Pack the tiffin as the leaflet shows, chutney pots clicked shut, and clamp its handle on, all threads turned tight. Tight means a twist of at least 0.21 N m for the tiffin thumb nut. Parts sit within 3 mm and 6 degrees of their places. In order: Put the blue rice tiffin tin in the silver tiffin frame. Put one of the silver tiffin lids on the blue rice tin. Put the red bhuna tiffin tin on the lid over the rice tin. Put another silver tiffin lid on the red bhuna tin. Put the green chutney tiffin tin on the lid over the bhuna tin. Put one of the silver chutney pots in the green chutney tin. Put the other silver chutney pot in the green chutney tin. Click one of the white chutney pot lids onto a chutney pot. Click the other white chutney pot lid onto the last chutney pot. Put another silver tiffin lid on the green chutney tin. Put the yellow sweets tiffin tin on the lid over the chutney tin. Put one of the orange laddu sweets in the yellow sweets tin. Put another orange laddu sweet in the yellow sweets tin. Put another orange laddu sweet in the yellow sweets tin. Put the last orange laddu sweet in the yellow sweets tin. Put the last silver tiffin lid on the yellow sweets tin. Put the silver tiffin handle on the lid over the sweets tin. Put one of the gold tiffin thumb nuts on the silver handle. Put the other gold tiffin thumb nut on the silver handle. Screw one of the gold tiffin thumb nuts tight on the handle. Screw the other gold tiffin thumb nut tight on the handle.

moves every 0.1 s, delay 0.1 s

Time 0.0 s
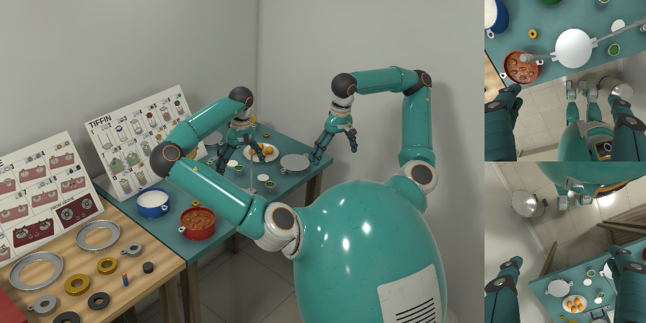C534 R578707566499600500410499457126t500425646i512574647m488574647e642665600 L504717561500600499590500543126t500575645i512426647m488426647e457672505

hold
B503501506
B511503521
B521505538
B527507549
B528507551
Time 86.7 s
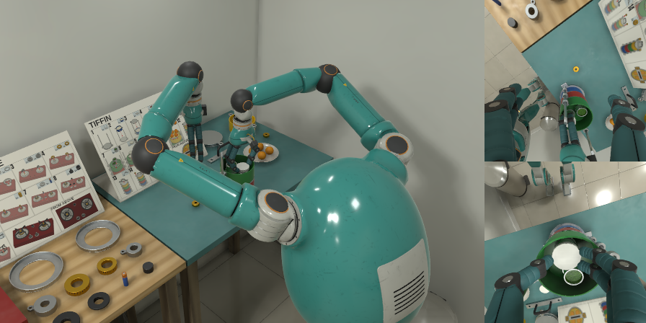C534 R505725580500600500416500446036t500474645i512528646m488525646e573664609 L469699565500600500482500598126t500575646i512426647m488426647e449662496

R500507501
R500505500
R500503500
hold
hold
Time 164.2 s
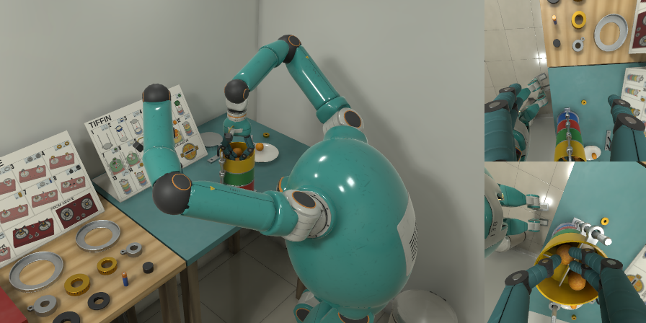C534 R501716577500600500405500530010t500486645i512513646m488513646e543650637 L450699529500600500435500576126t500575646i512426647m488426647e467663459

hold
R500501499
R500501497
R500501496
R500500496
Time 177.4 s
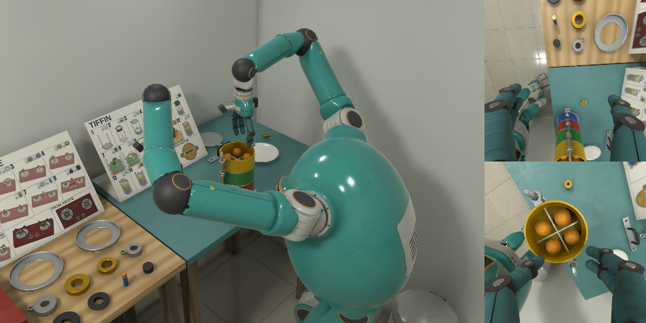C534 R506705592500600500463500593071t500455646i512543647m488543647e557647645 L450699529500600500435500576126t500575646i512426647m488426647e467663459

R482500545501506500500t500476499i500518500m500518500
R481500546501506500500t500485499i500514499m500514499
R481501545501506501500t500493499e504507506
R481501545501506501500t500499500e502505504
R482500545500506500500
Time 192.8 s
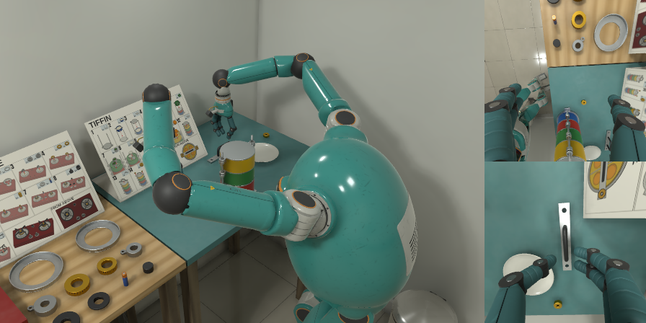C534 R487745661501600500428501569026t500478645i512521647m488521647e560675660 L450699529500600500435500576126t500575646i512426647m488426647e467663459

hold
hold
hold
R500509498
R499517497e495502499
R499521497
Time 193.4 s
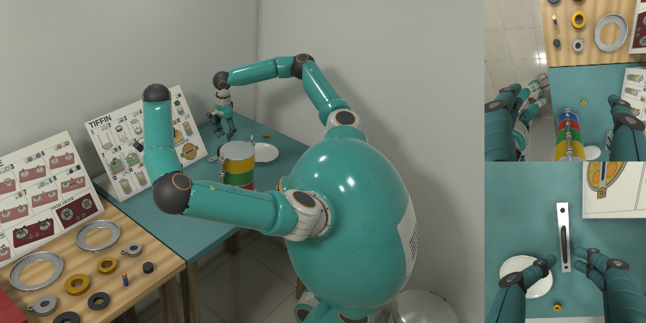C534 R487748661500600500428500569026t500478645i512521647m488521647e560676661 L450699529500600500435500576126t500575646i512426647m488426647e467663459

R499519497
R500517499
R500511500
R500505500
hold
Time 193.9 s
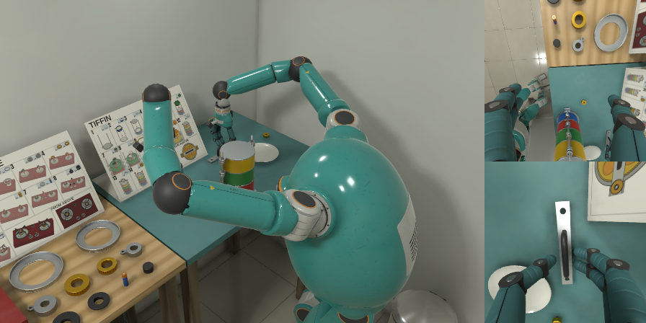C534 R486756660500600500428500570026t500478645i512521647m488521647e558678661 L450699529500600500435500576126t500575646i512426647m488426647e467663459

R500500500
hold
Rt500504500i500496500m500495500
Rt500505500i500495500
Rt500505500i500495500m500495500
Rt500505500i500495500m500494500
Rt500505500i500495500m500495500
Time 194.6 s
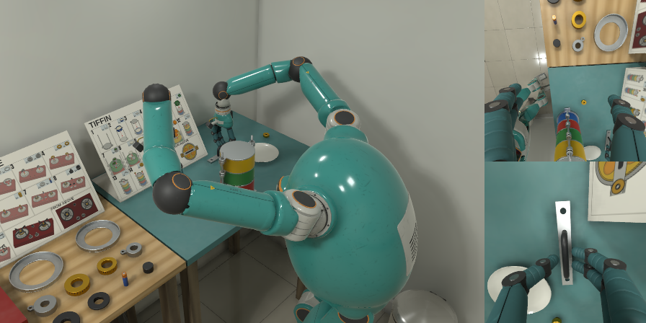C534 R486756660500600500428500570017t500482645i512517647m488516647e558679661 L450699529500600500435500576126t500575646i512426647m488426647e467663459

Rt500505500i500495500m500494500
Rt500505500i500495500m500494500
Rt500505500i500495500m500499500
Rt500501499i500499499m500498499
Rt500509496i500493497m500491496
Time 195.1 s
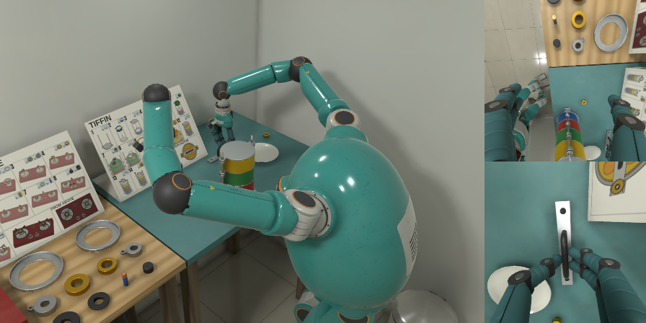C534 R486756660500600500428500570007t500488646i512511647m488512648e558679661 L450699529500600500435500576126t500575646i512426647m488426647e467663459

Rt500517491i500486494m500484493
Rt500523487i500482491m500480490
Ri500483492m500482491
Rt500522488i500483492m500482491
hold
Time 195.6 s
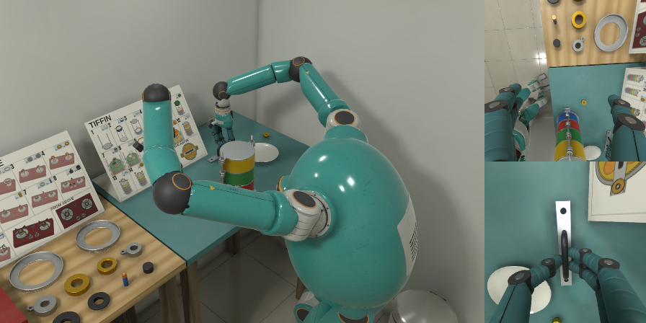C534 R486756660500600500428500570003t500489645i512510646m488510646e558679661 L450699529500600500435500576126t500575646i512426647m488426647e467663459

hold
R500485497
R501469492
R503458479
R505455466
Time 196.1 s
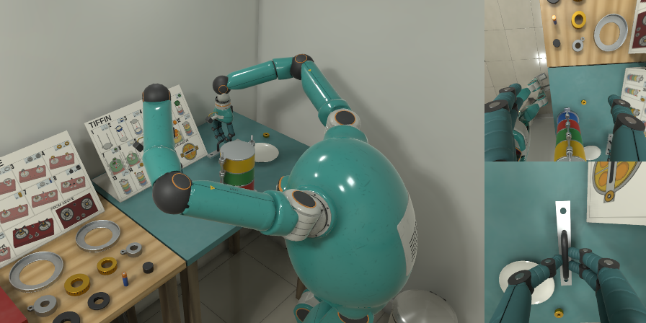C534 R487748657500600500428500570003t500489645i512510646m488510646e559676660 L450699529500600500435500576126t500575646i512426647m488426647e467663459

R505453459500499500500e503477492
R505454459e500475490
R505453459
R506454459500500499500
R505453459
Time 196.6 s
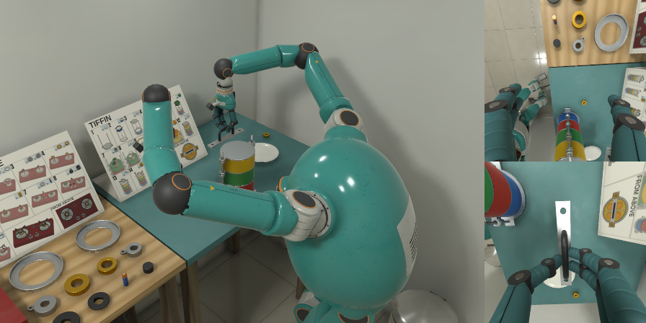C534 R490722635500600501427499569003t500489645i512510646m488510646e561664657 L450699529500600500435500576126t500575646i512426647m488426647e467663459

R505454458
R506456457500500500500
R506460455e491477481
R507469449e488477478
R508478445500499500500e486480477
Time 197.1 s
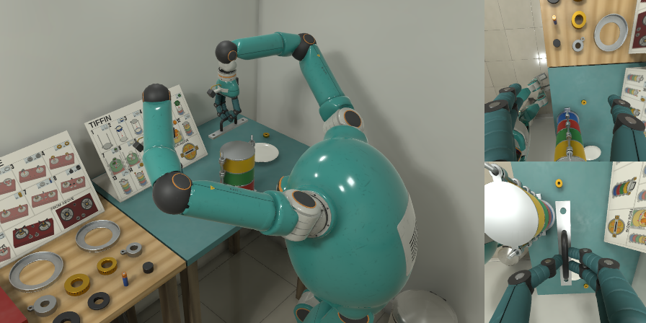C534 R494698610500600501427499568003t500489645i512510646m488510646e557652648 L450699529500600500435500576126t500575646i512426647m488426647e467663459

R507489449e486485479
R506496458e488488482
R504499475
R502500490
R500501497
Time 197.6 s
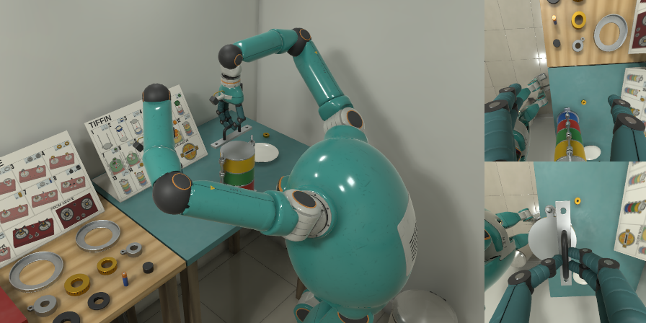C534 R497694588500600502426499568003t500489645i512510646m488510646e551644638 L450699529500600500435500576126t500575646i512426647m488426647e467662459

hold
R500499500
hold
hold
R500500500
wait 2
R505501495
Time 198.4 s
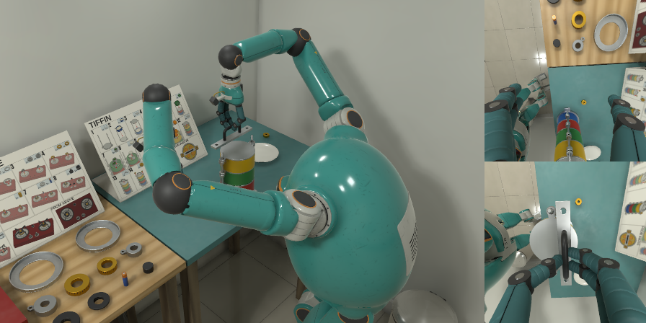C534 R497694588500600501426499568003t500489645i512510646m488510646e550644638 L450699529500600500435500576126t500575646i512426647m488426647e467663459

R509502490
R510502489
R509502490
R505502494
hold
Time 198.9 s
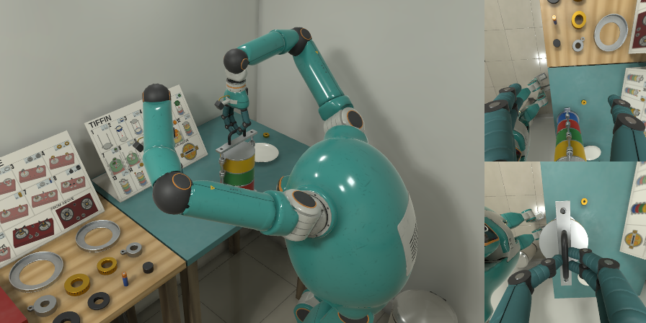C534 R501695583500600501426499568003t500489645i512510646m488510646e551643637 L450699529500600500435500576126t500575646i512426647m488426647e467663459

R500500500
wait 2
R500502500
R500504500
R500505500
R500505500
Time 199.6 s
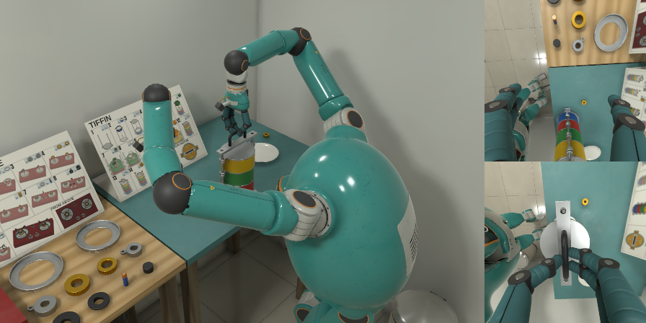C534 R501696583500600501426499568003t500489645i512510646m488510646e550644637 L450699529500600500435500576126t500575646i512426647m488426647e467663459

R500506500
R500506500
R500505500
R500505500
R501505500
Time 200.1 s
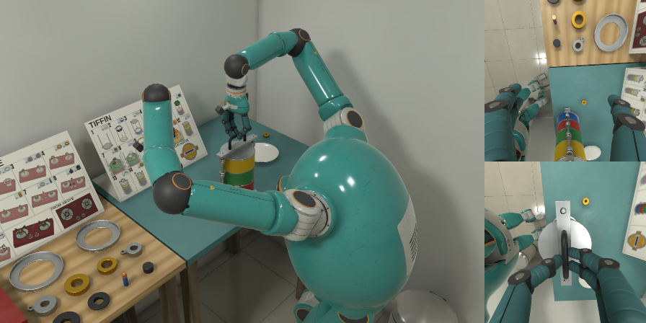C534 R501699583500600501426499568003t500489645i512510646m488510646e550645638 L450699529500600500435500576126t500575646i512426647m488426647e467663459

hold
hold
R500503500501497501500
R499506500500494501500t500521489i500482491m500482492
R500505500500496500500
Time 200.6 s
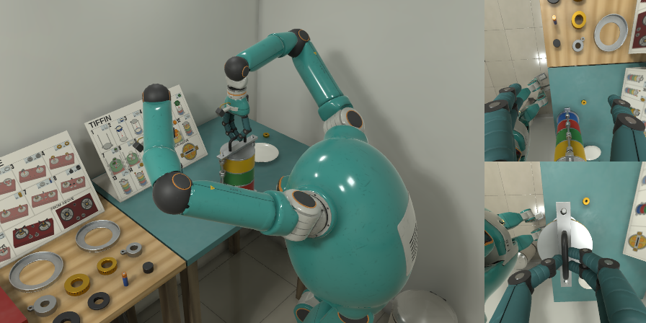C534 R501701583499600502425498566003t500489645i512510646m488509646e550645638 L450699529500600500435500576126t500575646i512426647m488426647e467663459

hold
hold
hold
hold
Rt500516492i500486493m500487494
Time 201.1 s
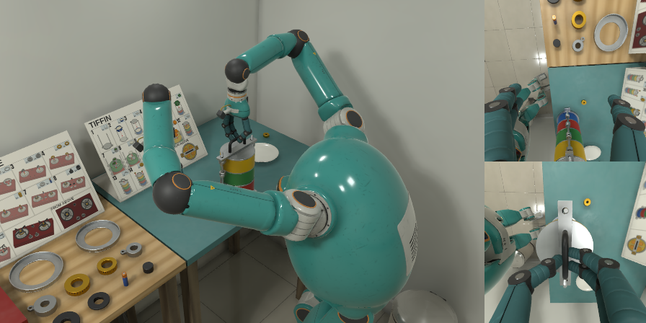C534 R501702583499600502423498564003t500489645i512510646m488509646e549646638 L450699529500600500435500576126t500575646i512426647m488426647e467663459

R500498500t500506498i500495498m500495498
R500495500t500499500i500501500m500501500
R500491500t500498500i500502500m500502500
R500489500499500499500t500497500i500503500m500503500
R499488500t500497500i500504500m500504500e503495497
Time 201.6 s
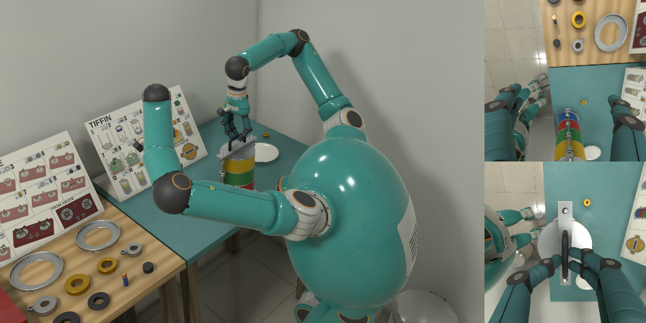C534 R501699583499600501423499564008t500486645i512513647m488512647e549645638 L450699529500600500435500576126t500575646i512426647m488426647e467663459

R499491500t500493500i500507500m500508500
R500495500499500500500
R500497500
R500499501
hold
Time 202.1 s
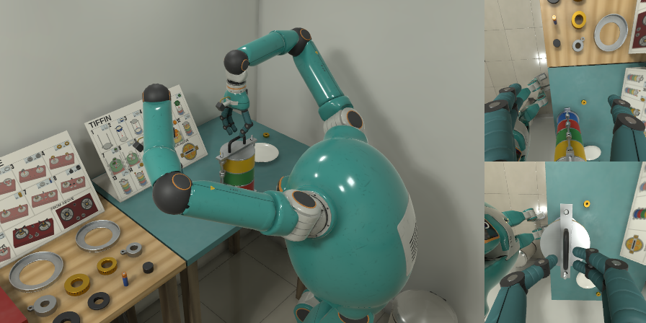C534 R501696583500600500423500564022t500480645i512519646m488519647e551644638 L450699529500600500435500576126t500575646i512426647m488426647e467663459

hold
R507491502 L501504504500502500500t500496500i500504500m500504500
R516482505 L503508508500504500500t500488500i500512500m500512500
R533486512 L504512512500506500500m500512500
R548496517 L505515515500508500500t500490499i500510499m500511499
R553501519 L506519519500509500500t500493500i500510500m500511500
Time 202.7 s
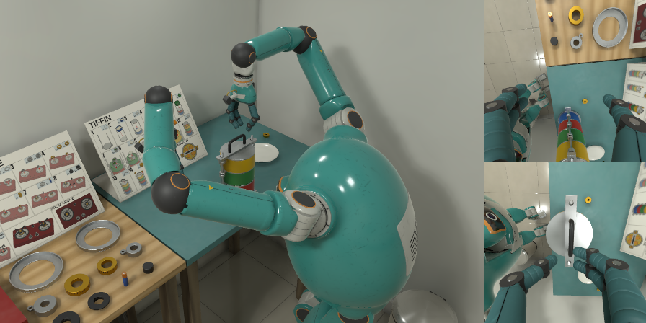C534 R509691586500600500423500564023t500479645i512520647m488520647e557643641 L451702532500600500440500580112t500565646i512436647m488437647e466664461

R549506518e542508520 L506521520500510500500t500494500i500511500m500512500
R532515511 L506522520500511500500t500494500i500512500m500512500
R514521504 L506521520500511500500t500494500i500511500m500512500
R503516501 L505522520500510500500t500493500i500511500m500512500
L505522521500510500500t500492500i500512500m500512500
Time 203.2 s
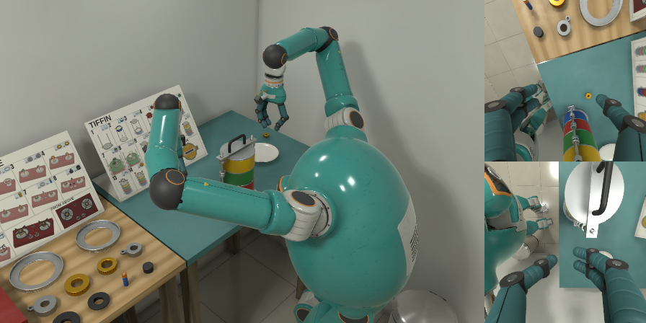C534 R530697593499600500423499564023t500479645i512520646m488520647e575648651 L455713542500600500457500590085t500555646i512452647m488454647e463668469

L507522521500511500500t500491500i500512500m500512500
L507521521500511500500t500491500i500512500m500510500
L506522521500511501500t500491500i500505500m500505500
L506522521501511500500t500491500i500505500m500504500
L506522521500511500500t500489500i500503500
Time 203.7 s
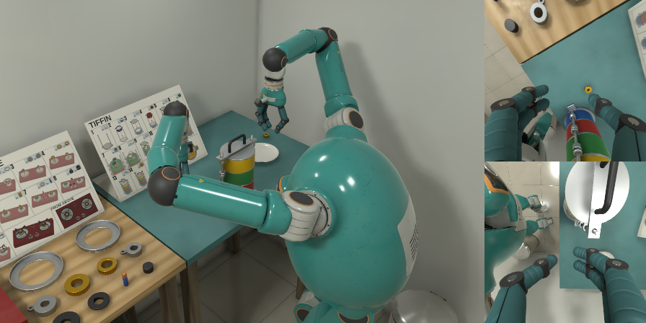C534 R530698593500600500423500564023t500479645i512520647m488520647e575648651 L458726554500600500476500597058t500543646i512468647m488469647e460674480

L507522520500510500500t500498499m500503499
L507521520500510500500t500492498i500509498m500508498
L506521520500511500500t500498500i500501500m500501500
L506522521501511500500t500490499i500506499m500505500
L506522521501511501500t500498501i500497501m500496501
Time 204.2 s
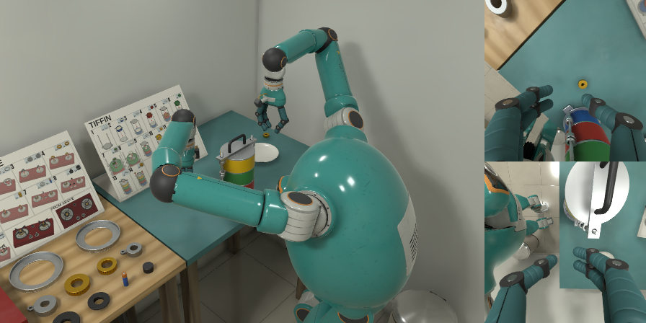C534 R530698593500600500423500564023t500479645i512520647m488520647e575648651 L462738565500600499497501600041t500532645i512474646m488475646e459680491

L506520519500510501500e502508520
L506518517500509500500e502507517
L505514514500507500500i500498500
L503512511500505500500
L502507507501504500500
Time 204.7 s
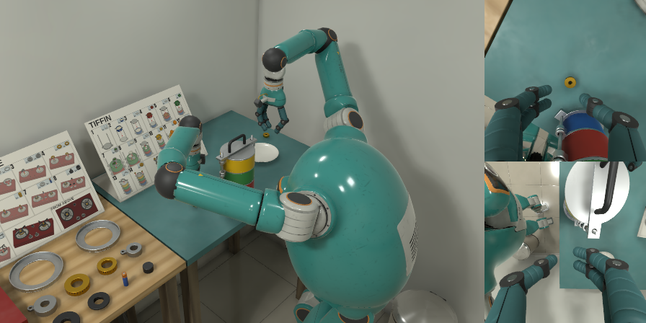C534 R529699593500600500423500564023t500479645i512520647m488520647e574649651 L465748575500600499514500599042t500530646i512472647m488471646e460686501

L501504504
hold
hold
hold
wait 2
L500512500
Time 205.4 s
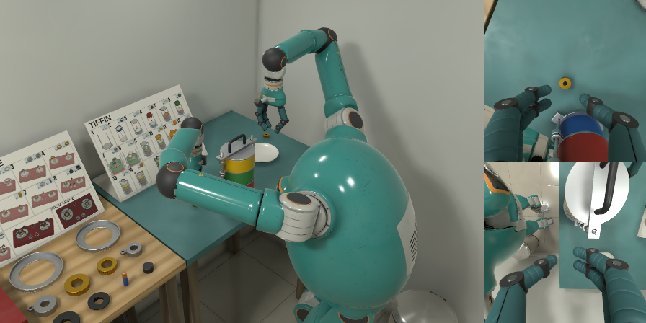C534 R529698593500600500423500564023t500479645i512520647m488520647e574649651 L466750578500600500518500598042t500530646i512471647m488471646e460687503

L499524501499500500500
L499530501
L499529501
L500524500
L499516500
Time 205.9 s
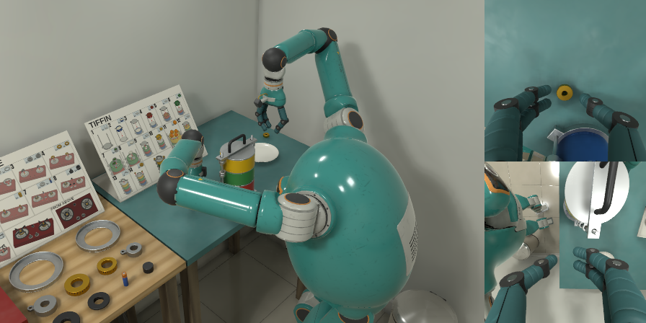C534 R529699593500600500423500564023t500479645i512520647m488520647e574649651 L466763578500600499518501598042t500530646i512471647m488471647e460694504

L499508500
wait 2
L500501500t500495500i500504500m500504500
L500502500t500488500i500512500m500512500
Lt500488500i500512500
Lt500489500i500512500m500511500
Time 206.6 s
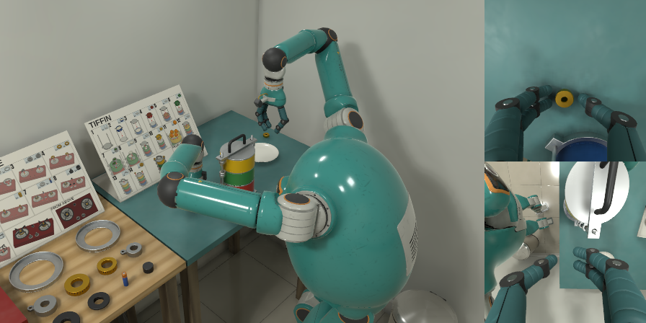C534 R530698593500600500423500564023t500479645i512520647m488520647e574649651 L465767578500600500518500598034t500526646i512475647m488475647e460696505

Lt500495498i500504499m500503499
Lt500492497i500505498m500505498
Lt500488495i500507497m500507497
Lt500489496
Li500508497m500508497
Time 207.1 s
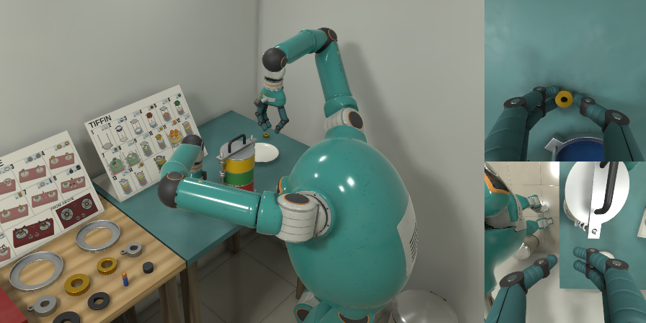C534 R530699593500600500423500564023t500479645i512520647m488520647e574649651 L465767578500600500518500598019t500519645i512482646m488482646e460696505

Lm500508498
hold
hold
hold
L502488497
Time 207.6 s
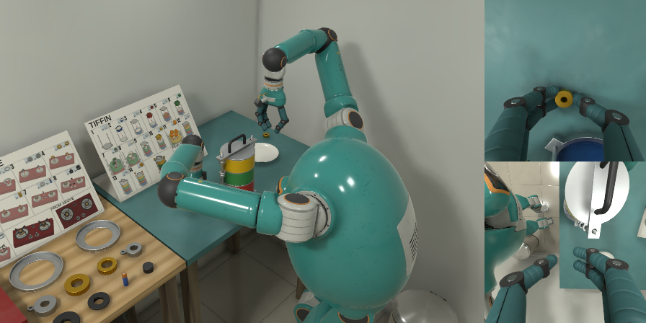C534 R530698593500600500423500564023t500479645i512520647m488520647e574649651 L465767578500600500518500598019t500518645i512483646m488482646e460696505

L504474494
L507460490
L511452485500501500500
L511448483
L511447483
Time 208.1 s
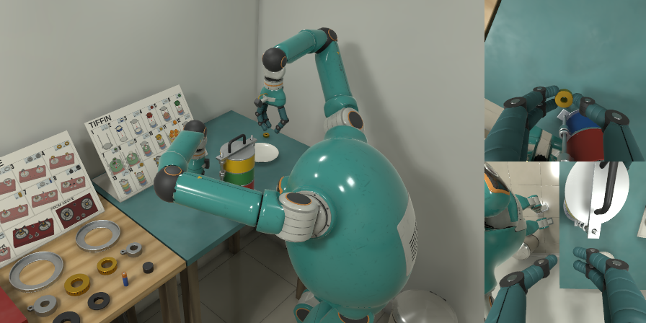C534 R530698593500600500423500564023t500479645i512520647m488520647e574649651 L469748572500600500519500598019t500518645i512483646m488482646e459687499

L512447483e504470485
L512448483e506469485
L512448483
L513448484
L520453490
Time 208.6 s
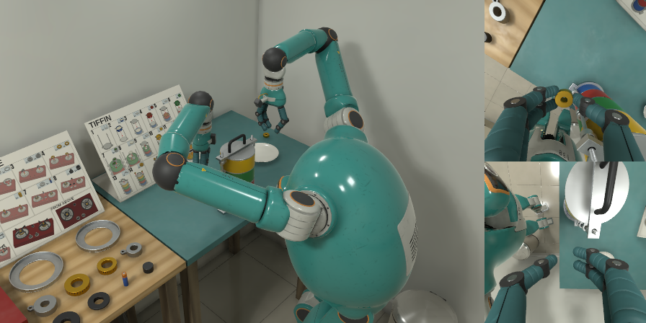C534 R530698593500600500423500564023t500479645i512520647m488520647e575648651 L475719563499600500519500598019t500518645i512483646m488482646e461671491

L528460498
L532477508500501499500
L531492514
L520499512
L508500505
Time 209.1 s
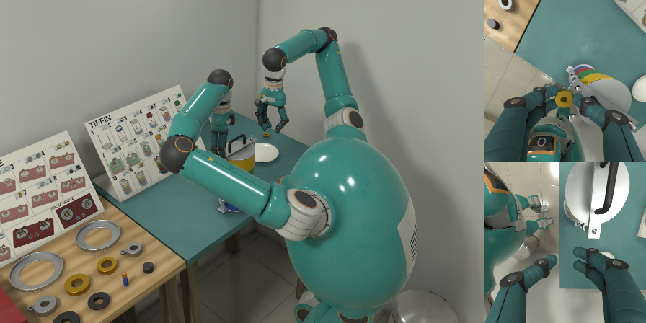C534 R530699593500600500423500564023t500479645i512520647m488520647e574648651 L490705564500600500520500598019t500518645i512483646m488482646e466661494

L503500501
L501500500
hold
hold
hold
L497501505
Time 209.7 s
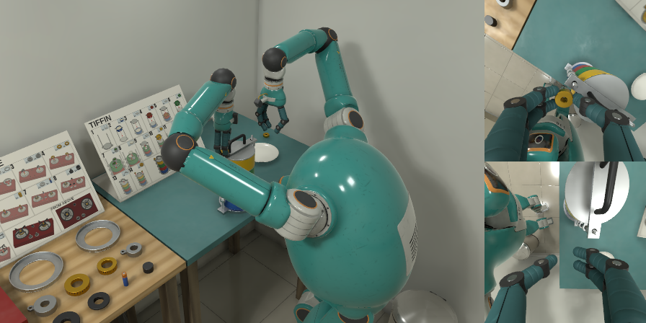C534 R529698593500600500423500564023t500479645i512520647m488520647e575648651 L492705565500600500520500598019t500518645i512483646m488482646e467661496

L495501510
L495502512
L496502511500499501500
L497501507
hold
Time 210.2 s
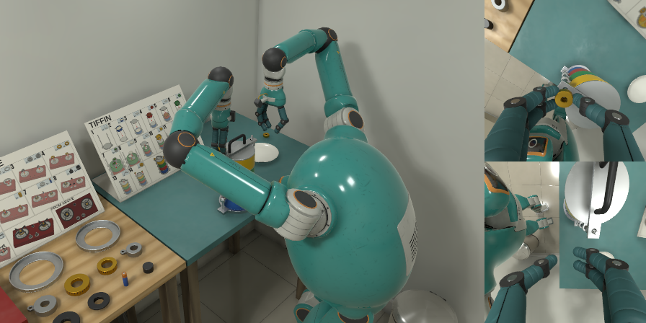C534 R529698593500600500423500564023t500479645i512520647m488520647e575648651 L489705570500600500519500598019t500518645i512483646m488482646e467661500

hold
hold
L500501500
L500502500
L500504500
L500505500
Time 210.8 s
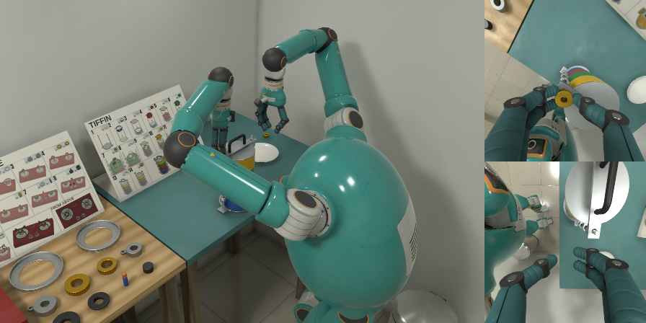C534 R529698593500600500423500564023t500479645i512520647m488520647e575648651 L489706571499600500519500598019t500518645i512483646m488482646e467662501

L500505500
L500504500
L500504500
L500504500e500498497
L500503500
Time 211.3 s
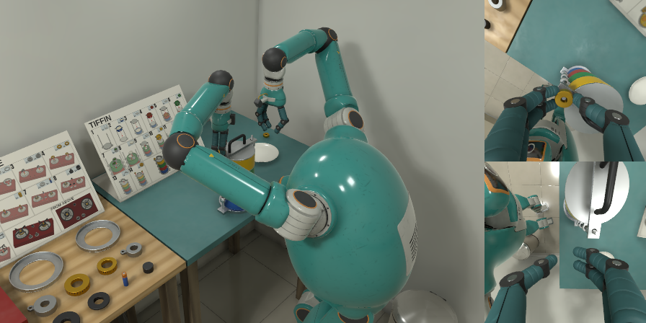C534 R529698593500600500423500564023t500479645i512520647m488520647e575648651 L489709570500600500519500598019t500518645i512483646m488482646e467663501

hold
R500500500
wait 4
Li500507498m500509497
Lt500494498i500504499m500505498
L500499500t500499500i500501500m500501500
Lt500501500i500499500m500499500
L500501500t500502500i500498500m500497500
Lt500503500i500496500m500496500
L500501500500500499500t500503500
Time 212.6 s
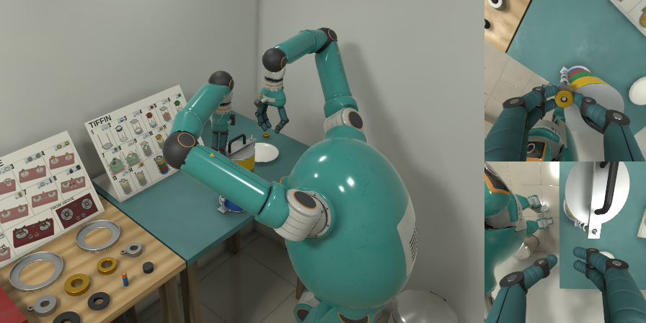C534 R530699593500600500423500564023t500479645i512520647m488520647e574649651 L489709570500600500519500598022t500520645i512481647m488481647e467662500

Lt500503500m500497500
Li500498500
hold
Lt500501500
hold
R500503505t500493500i500507500m500507500
R500509518500498500500t500490500i500509500m500509500
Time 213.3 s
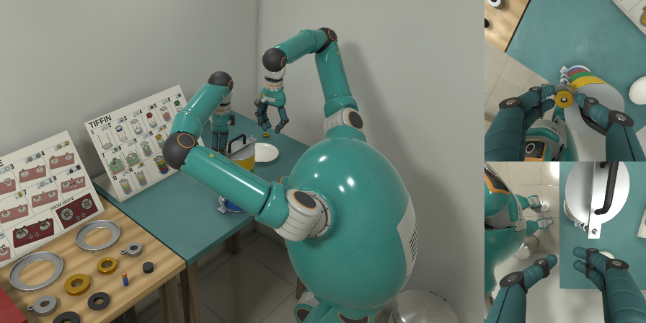C534 R530699593500600500423500564023t500479645i512520647m488520647e574649651 L489709570500600500519500598030t500524645i512477647m488477647e467662500

R500516532500497500500t500492500
R501523545500497500500
R501527552500496500500
R501528554500495500500
R501527554501495500500
